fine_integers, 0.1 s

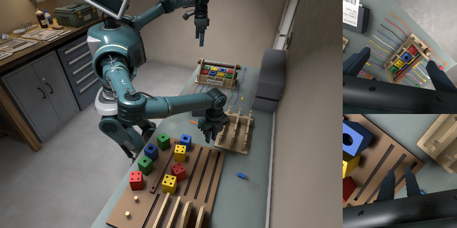R 424 -439 950, 0 0 -100, 91 40 0, 20. L 468 110 1163, 0 0 -100, 0 100 0, 110. Base. Camera 232 -1022 1599, 4 76 -65, 100 -8 -3
42431,-43948,95013,17123,26310,-13,1976,46785,11015,116259,18,-31409,14,11000,0,0,0

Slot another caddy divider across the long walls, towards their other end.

38943,-47970,95313,19039,24987,-149,1975,46771,11004,116271,17,-31417,2,11000,0,2,0
